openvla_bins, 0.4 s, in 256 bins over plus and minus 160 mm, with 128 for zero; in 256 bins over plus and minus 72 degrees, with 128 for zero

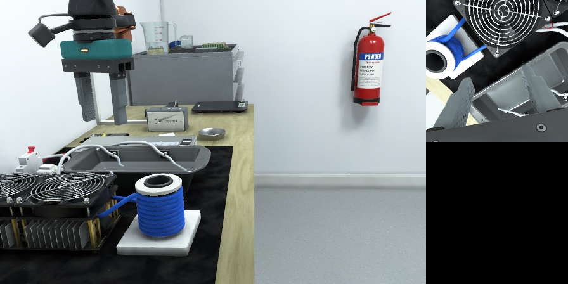R -181 -44 626, 4 96 29, -88 -11 46, 60. Camera 328, -4 -95 -29

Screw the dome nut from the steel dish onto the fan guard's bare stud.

done
